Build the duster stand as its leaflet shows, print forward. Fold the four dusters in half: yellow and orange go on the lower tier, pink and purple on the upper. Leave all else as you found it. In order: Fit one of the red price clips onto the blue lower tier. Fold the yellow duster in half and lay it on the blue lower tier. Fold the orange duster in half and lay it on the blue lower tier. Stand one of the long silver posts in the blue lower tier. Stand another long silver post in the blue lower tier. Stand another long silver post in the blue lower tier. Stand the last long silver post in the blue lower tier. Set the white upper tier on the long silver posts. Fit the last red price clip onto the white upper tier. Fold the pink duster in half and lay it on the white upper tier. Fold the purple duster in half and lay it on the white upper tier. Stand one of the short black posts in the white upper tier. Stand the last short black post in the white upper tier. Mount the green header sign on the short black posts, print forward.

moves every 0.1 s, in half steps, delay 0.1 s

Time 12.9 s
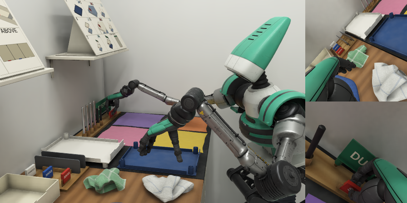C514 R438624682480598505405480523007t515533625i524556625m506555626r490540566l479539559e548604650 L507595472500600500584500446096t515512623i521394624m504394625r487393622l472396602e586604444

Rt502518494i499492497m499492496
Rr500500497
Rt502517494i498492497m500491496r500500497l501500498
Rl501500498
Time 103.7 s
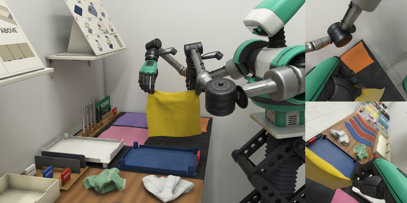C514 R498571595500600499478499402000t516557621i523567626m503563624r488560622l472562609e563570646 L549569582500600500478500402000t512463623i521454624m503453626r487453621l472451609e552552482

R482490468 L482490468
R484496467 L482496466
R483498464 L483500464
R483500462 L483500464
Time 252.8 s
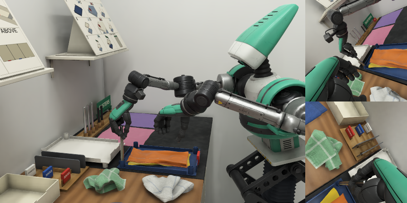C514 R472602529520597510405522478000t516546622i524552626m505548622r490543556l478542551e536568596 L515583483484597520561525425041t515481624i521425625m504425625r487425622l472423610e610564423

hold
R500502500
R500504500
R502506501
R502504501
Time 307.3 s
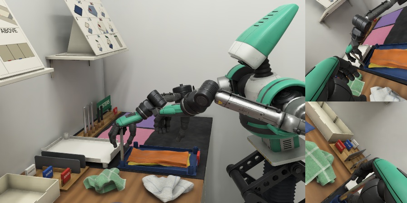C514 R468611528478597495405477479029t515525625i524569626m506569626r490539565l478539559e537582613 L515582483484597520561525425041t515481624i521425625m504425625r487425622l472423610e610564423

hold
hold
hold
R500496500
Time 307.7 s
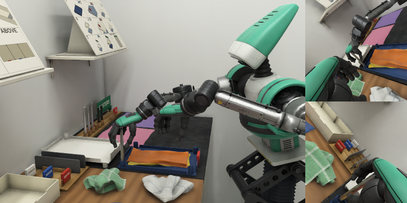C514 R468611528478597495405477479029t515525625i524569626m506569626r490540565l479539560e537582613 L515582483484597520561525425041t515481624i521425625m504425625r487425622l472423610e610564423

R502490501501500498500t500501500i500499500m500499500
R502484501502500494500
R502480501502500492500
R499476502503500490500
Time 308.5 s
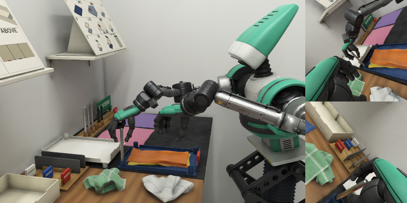C514 R469604528487599497403487478026t515526625i524567626m506567626r490540565l479539560e536577610 L515582483484597520561525425041t515481624i521425625m504425625r487425622l472423610e610564423

R502476501500500492500
R501482502502500494500
R499490502502500494500
R498492499 L500500500
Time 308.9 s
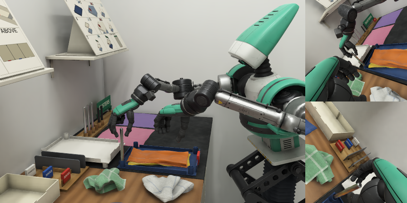C514 R469600529494600498403493479023t515528625i524566626m506566626r490540565l479539560e535573608 L515582483484597520561525425041t515481624i521425625m504425625r487425622l472423610e610564423

R500496500
hold
hold
Rt500504500i500496500m500497500
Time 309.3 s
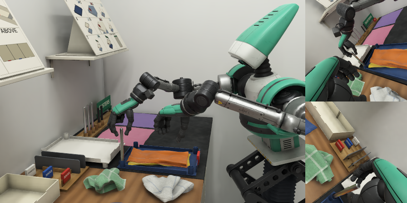C514 R469599529495600499402495479023t515528625i524566626m506566626r490540565l479539560e535573608 L515583483484597520561525425041t515481624i521425625m504425625r487425622l472423610e610564423

Rt500506500i500494500m500495500
Rt500506500i500494500m500494500
Rt500506500i500494500m500494500
Rt500506500i500494500m500494500
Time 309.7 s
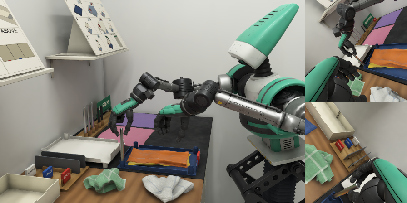C514 R469599529495600499402495479013t515533625i524560626m506562626r490540565l479539560e535573608 L515583483484597520561525425041t515481624i521425625m504425625r487425622l472423610e610564423

Rt500506500i500493500m500494500
Rt500502499i500493499m500494499
Rt500505498i499497498m500498498
Rt501510496i498497498m500497497r500501498l500500498
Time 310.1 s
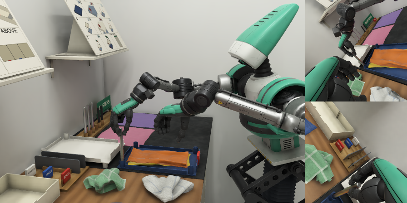C514 R469599529495600498402495479004t515536625i525554626m506556626r490540565l479539560e535573608 L515583483484597520561525425041t515481624i521425625m504425625r487425622l472423610e610564423

Rt501516495i498497498m500496497r500500497
Rt501513496i499495498l501500497
Rr500500497
Rr500500497l501501497
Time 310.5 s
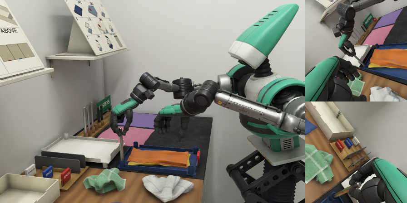C514 R469599529495600499402495479003t515538624i524555626m506557625r490540563l479539558e535573608 L515583483484597520561525425041t515481624i521425625m504425625r487425622l472423610e610564423

Rm500494497r500500497
hold
Rr500501497l500500498
R500496500
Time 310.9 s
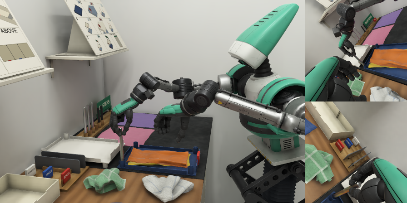C514 R469599529495600499402495479002t515538624i524555625m507557625r491540560l479540555e535573608 L515583483484597520561525425041t515481624i521425625m504425625r487425622l472423610e610564423

R500494500
R500492500r499501498l500501498
R502492501
R502492501
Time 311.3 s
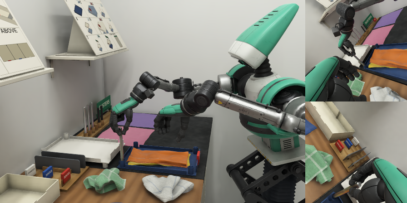C514 R469598529495600498402495479003t515538624i524555625m507557625r490541557l479540553e535572608 L515583483484597520561525425041t515481624i521425625m504425625r487425622l472423610e610564423

Rr500502499l500501499
R500496500
hold
hold
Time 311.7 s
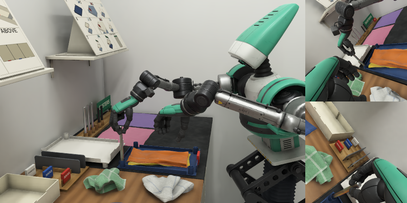C514 R469597529495600498402495479003t515538624i524555625m507557625r490543556l478542551e535572607 L515583483484597520561525425041t515481624i521425625m504425625r487425622l472423610e610564423

hold
R500494500
R500488500
R502480501
R502476501
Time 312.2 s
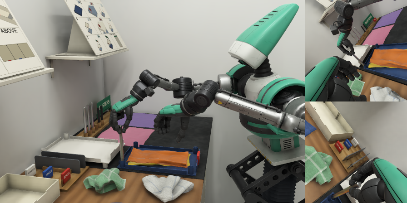C514 R469596529495600498402495479003t515538624i524555625m507557625r490543556l478542551e535571607 L515583483484597520561525425041t515481624i521425625m504425625r487425622l472423610e610564423

R500472500
R500472500
R502476501
R502484501
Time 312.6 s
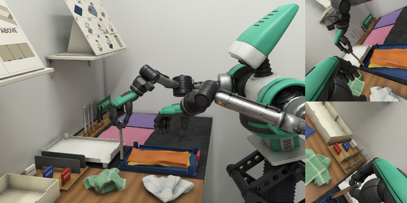C514 R469591529495600498402495479003t515538624i524555625m507557625r490543556l478542551e535569606 L515583483484597520561525425041t515481624i521425625m504425625r487425622l472423610e610564423

hold
R500496500
hold
hold
R500502500
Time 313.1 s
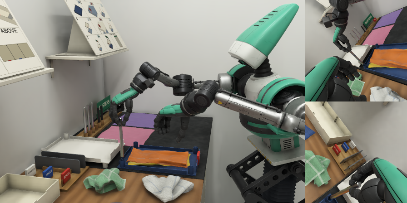C514 R469589529495600498402495479003t515538624i524555625m507557625r490543556l478542551e535568606 L515583483484597520561525425041t515481624i521425625m504425625r487425622l472423610e610564423

R500506500
R500510500
R502512501
R502516501t502511496
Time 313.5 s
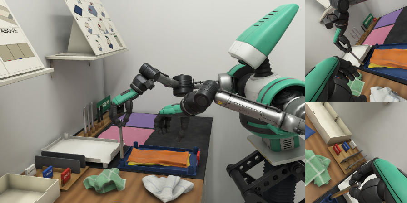C514 R469590529495600498402495479003t515538624i524555625m507557625r490543556l478542551e535569606 L515583483484597520561525425041t515481624i521425625m504425625r487425622l472423610e610564423

R500518500
R500520500
R499520502
R499518502
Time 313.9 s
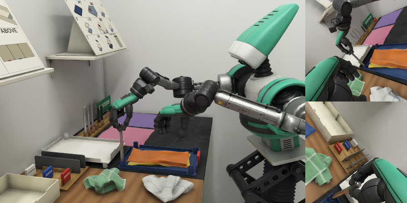C514 R469594528495600499402495479002t516538624i524555625m507557625r490543556l478542551e535571607 L515583483484597520561525425041t515481624i521425625m504425625r487425622l472423610e610564423

R500514500
R502510501
R502506501
R500504500
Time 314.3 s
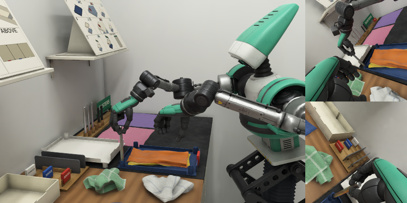C514 R469597529495600498402495479002t516538624i524555625m507557625r490543556l478542551e535573607 L515583483484597520561525425041t515481624i521425625m504425625r487425622l472423610e610564423

hold
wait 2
R502500501
R502502501
hold
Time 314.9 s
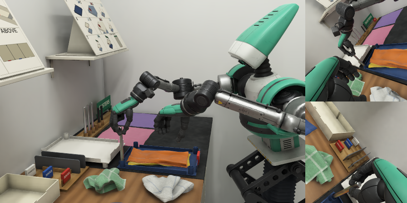C514 R469598529495600498402495479002t516538624i524555625m507557625r490543556l478542551e535573607 L515583483484597520561525425041t515481624i521425625m504425625r487425622l472423610e610564423

R500500500
hold
hold
R500500500
R500502500
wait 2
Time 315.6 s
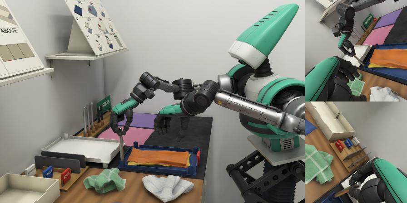C514 R469599528495600498402495479002t516538624i524555625m507557625r490543556l478542551e535573607 L515583483484597520561525425041t515481624i521425625m504425625r487425622l472423610e610564423

hold
R502502501
hold
R499502502
hold
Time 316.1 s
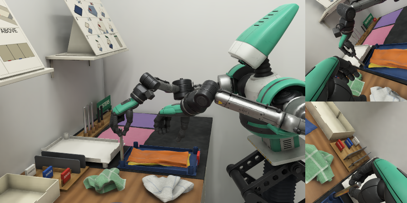C514 R469599529495600498402495479002t516538624i524555625m507557625r490543556l478542551e535574607 L515583483484597520561525425041t515481624i521425625m504425625r487425622l472423610e610564423

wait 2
R500502500
R500504500
hold
R502504501
hold
R500504500
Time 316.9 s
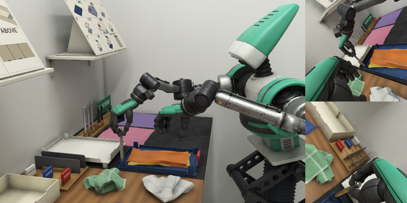C514 R469599529495600498402494479002t516538624i524554625m507557625r490543556l478542551e535574608 L515582483484597520561525425041t515481624i521425625m504425625r487425622l472423610e610564423

Re499494502
R500508500
R500510500
R500510500
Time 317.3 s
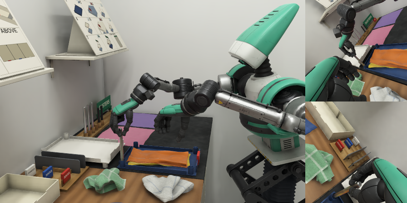C514 R469599529494600498402494479002t516538624i524554625m507557625r490543556l478542551e535573608 L515582483484597520561525425041t515481624i521425625m504425625r487425622l472423610e610564423

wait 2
R500504500
R500498500
hold
R500498500
